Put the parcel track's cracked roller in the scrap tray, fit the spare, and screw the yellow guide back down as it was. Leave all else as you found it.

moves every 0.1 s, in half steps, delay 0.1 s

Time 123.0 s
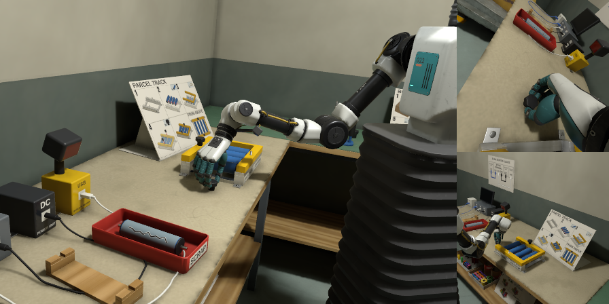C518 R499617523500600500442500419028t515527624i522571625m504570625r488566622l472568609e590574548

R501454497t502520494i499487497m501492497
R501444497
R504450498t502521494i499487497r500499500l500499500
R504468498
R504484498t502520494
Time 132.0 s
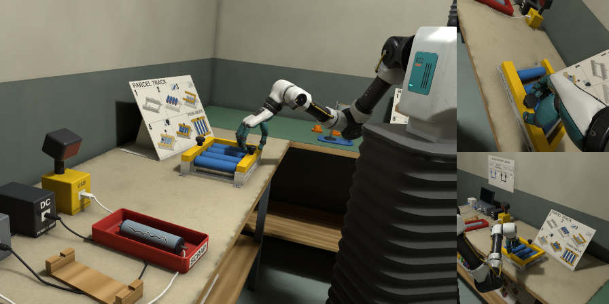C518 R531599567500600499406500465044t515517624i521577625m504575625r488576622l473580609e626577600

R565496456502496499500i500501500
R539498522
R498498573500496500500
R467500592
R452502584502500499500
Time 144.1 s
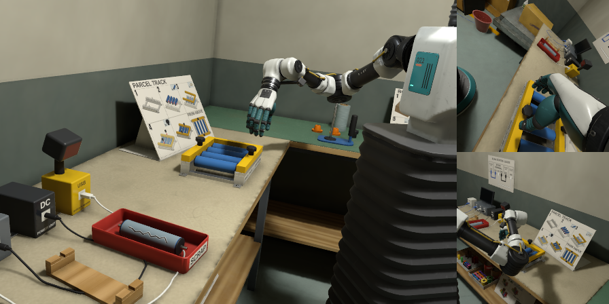C518 R539583566500600500463500407082t515498624i521595625m504595625r487597622l472597606e615549625

hold
hold
hold
hold
hold
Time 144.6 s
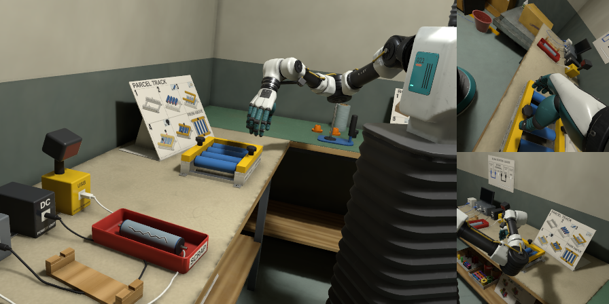C518 R539583566500600500463500407082t515498624i521595625m504595625r487597622l472597606e615549625

done
